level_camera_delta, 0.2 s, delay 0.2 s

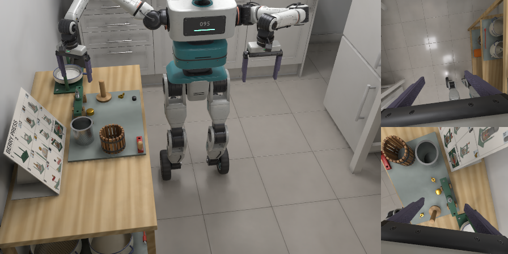R -522 1123 1639, 0 100 1, -95 0 31, 128. L 314 1020 1498, 0 100 0, -99 0 -16, 128. Base. Camera 1354, 1 66 75, 100 -1 0

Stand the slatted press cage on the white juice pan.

R560527421499515500500 L500500500500500500500 B500500500
